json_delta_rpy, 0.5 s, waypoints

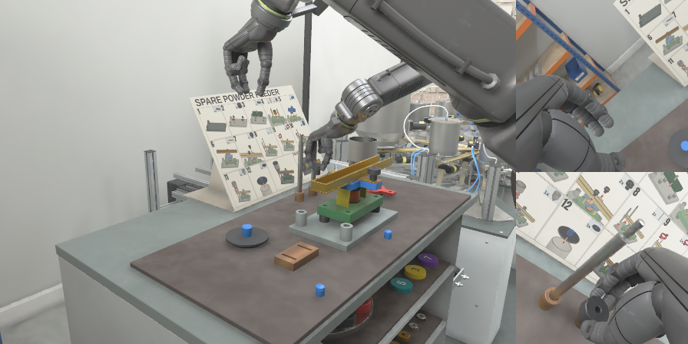R 602 -179 106, 6 -1 -100, 99 -15 6, 19, tips 13 25 104, 19 57 105, 5 56 105, -8 34 50, -18 33 45. L 534 138 321, 0 0 -100, -100 0 0, 25, tips 13 -21 105, 20 -58 105, 5 -58 105, -8 -34 56, -18 -33 50. Base. Camera 29 688 397, 64 -71 -29, -75 -67 0

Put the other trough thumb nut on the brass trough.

{"right": {"position": {"x": -14.7, "y": 7.9, "z": 63.0}, "rotation": {"roll": -0.1, "pitch": 0.0, "yaw": 19.7}, "grip": 0.05, "thumb": {"thumb_x": 2.8, "thumb_y": 25.4, "thumb_z": -10.3}, "index": {"index_x": -1.8, "index_y": -14.4, "index_z": -4.4}, "middle": {"middle_x": -0.3, "middle_y": -13.2, "middle_z": -5.3}, "ring": {"ring_x": 0.0, "ring_y": 1.0, "ring_z": -2.7}, "little": {"little_x": -0.2, "little_y": 1.0, "little_z": -1.6}}, "left": {"position": {"x": 0.0, "y": 0.1, "z": -0.1}, "thumb": {"thumb_x": 0.1, "thumb_y": 0.9, "thumb_z": -0.1}, "index": {"index_x": 0.6, "index_y": 0.3, "index_z": 0.5}, "middle": {"middle_x": 0.0, "middle_y": 0.3, "middle_z": 0.1}, "ring": {"ring_x": 0.0, "ring_y": 0.0, "ring_z": 0.1}, "little": {"little_x": 0.1, "little_y": 0.0, "little_z": 0.1}}}
